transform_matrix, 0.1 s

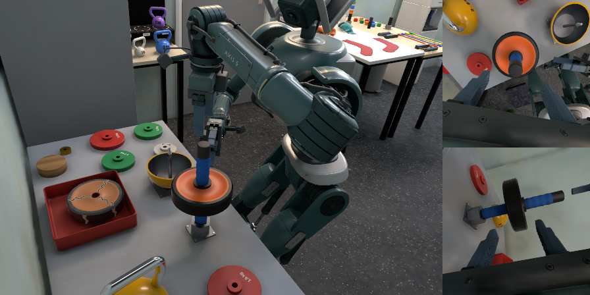R 297 85 930, 26 97 0, 0 0 100, 62. L 343 239 1133, 0 0 -100, -34 -94 0, 85. Base. Camera 441 909 1507, -17 -82 -55, -98 17 6
right matrix: -0.966 0.004 0.260 0.297 0.260 -0.002 0.966 0.085 0.004 1.000 0.001 0.930; gripper: 0.062
left matrix: 0.939 -0.344 0.000 0.343 -0.344 -0.939 -0.001 0.239 0.000 0.000 -1.000 1.133; gripper: 0.085
base: 0.000 0.000 0.000

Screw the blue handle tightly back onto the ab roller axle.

right matrix: -0.966 0.004 0.260 0.297 0.260 -0.002 0.966 0.085 0.005 1.000 0.001 0.930
left matrix: 0.939 -0.344 -0.001 0.343 -0.344 -0.939 0.000 0.239 -0.002 0.000 -1.000 1.144
